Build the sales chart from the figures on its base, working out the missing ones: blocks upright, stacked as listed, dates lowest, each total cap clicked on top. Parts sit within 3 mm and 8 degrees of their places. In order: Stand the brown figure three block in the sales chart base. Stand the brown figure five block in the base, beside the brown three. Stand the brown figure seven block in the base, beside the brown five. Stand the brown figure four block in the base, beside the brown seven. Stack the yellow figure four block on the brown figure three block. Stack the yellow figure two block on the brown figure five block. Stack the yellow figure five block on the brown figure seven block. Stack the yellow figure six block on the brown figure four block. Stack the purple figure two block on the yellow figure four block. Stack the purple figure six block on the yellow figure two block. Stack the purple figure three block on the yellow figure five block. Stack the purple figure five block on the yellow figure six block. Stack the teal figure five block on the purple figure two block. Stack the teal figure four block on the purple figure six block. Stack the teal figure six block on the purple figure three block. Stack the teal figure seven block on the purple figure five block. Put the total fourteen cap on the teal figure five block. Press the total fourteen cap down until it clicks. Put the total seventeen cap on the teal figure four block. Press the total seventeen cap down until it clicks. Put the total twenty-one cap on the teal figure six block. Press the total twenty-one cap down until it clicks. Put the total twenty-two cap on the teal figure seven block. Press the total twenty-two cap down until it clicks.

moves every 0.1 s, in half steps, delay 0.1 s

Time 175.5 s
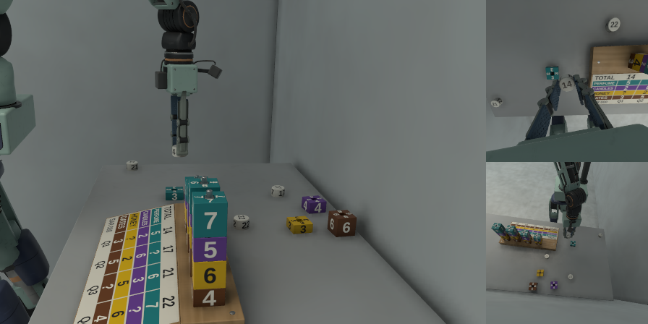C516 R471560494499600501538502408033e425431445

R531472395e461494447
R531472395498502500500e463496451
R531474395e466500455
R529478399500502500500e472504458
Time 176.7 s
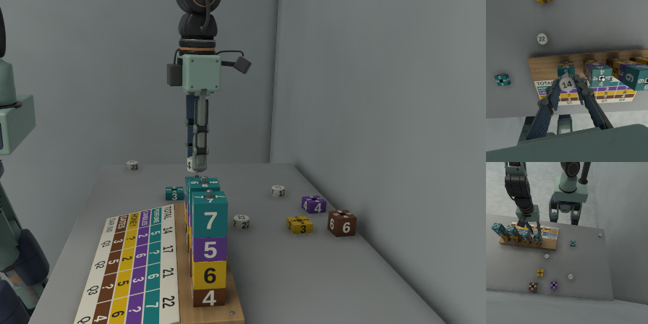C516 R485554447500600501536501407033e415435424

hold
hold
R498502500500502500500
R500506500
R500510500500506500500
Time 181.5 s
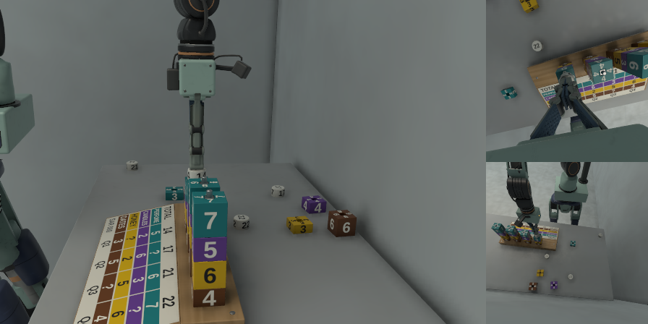C516 R485556448501600501515501401000e417434426

hold
R500534500
R500528500
R500512500e501506494
R502492504e494498497
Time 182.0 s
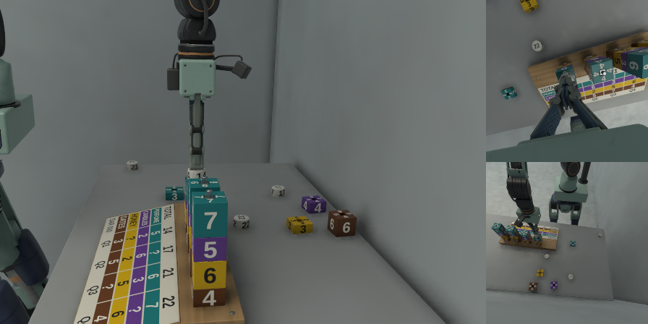C516 R485556448500600501515501401000e416435426

R509472513e495492507
R516456527e500488518
R529466550e520498522
R542486568e543510526
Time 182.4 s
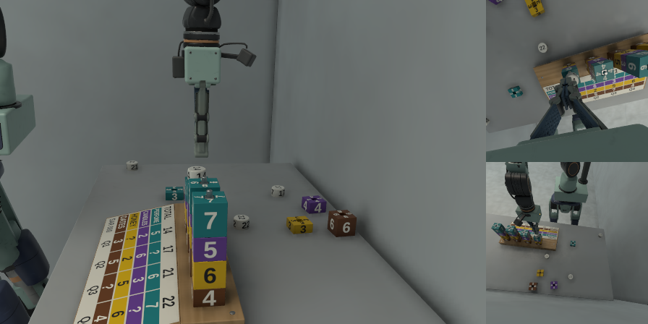C516 R487549452500600501515501401000e415433428

R552508582e561524531
R554522587500502500500e569532534
R554530589e572538540
R554532589500500500540e570542544
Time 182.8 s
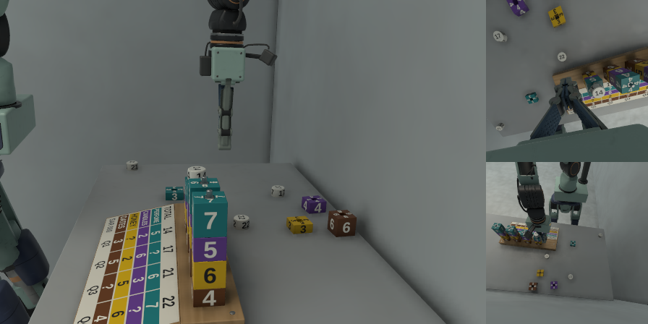C516 R500552472499600501514501401000e431440437

R554532587500500498540e566544546
R554532589500500498540e563546551
R554532589500502498540e559550555
R554532587
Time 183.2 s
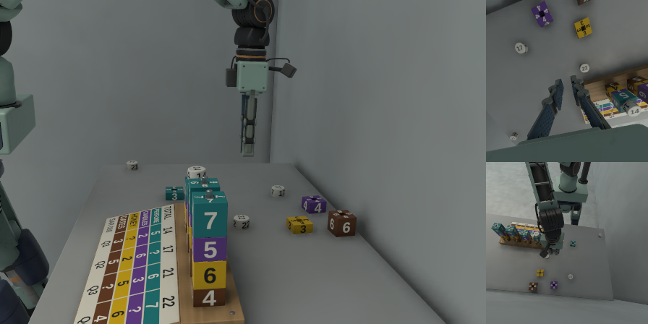C516 R511559492499600501514501401035e446451448

R554532587
R552534588
R552536584
R549540578
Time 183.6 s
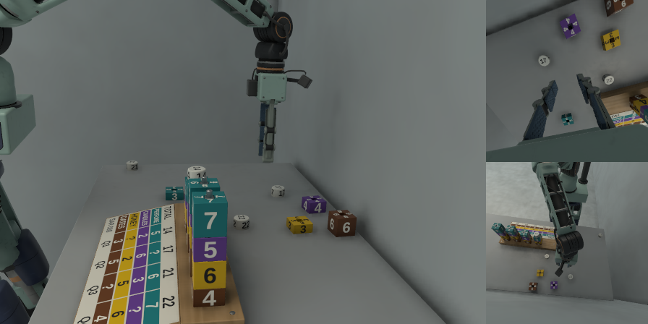C516 R523567510499600500514501401048e456464463

R540542567
R531542551
R521536530
R512530517
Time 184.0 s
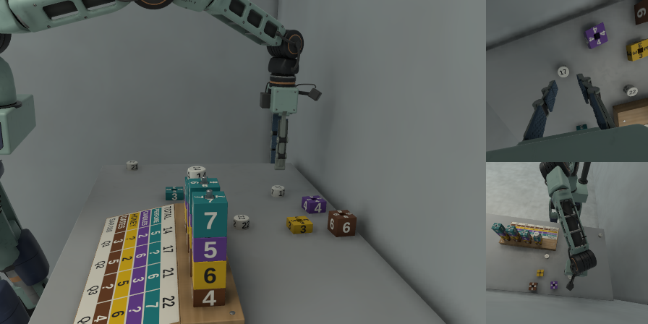C516 R529576522499600500514500401048e461476475

R507518507
R502508502
hold
hold
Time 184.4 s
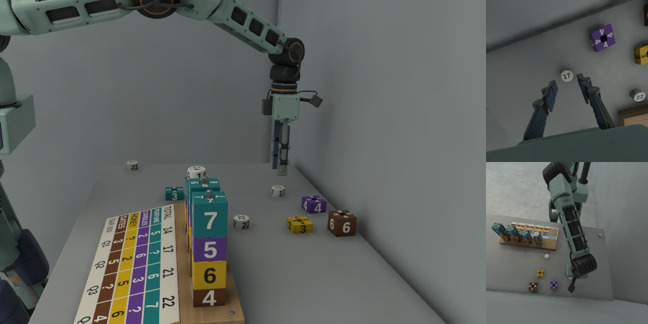C516 R530578523500600501514501401048e461478476

R500500500
hold
R500502500
R500506500
R500512500
R500530500
